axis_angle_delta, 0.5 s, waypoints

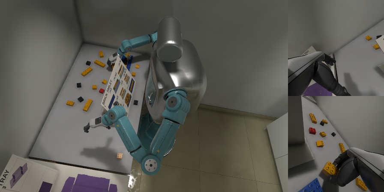R 359 -394 60, 1 0 -100, 99 13 1, 26, tips 15 24 124, 22 65 126, 4 66 125. L 464 233 243, -1 0 -100, -100 0 1, 96, tips 15 12 123, 21 -106 124, 4 -106 125. Base. Camera 368 666 1232, -16 -53 -83, -99 12 11

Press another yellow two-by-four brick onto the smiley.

right position: -7.6 -1.1 1.6; rotation: 0.01 0.04 -1.00 19.6; gripper: 1.2; thumb: 0.1 1.7 -0.4; index: -0.1 -1.3 -0.4; middle: 0.0 -0.6 -0.2
left position: 0.0 0.1 -0.1; rotation: 0.50 -0.84 0.23 0.3
base: 0.0 0.0 0.0
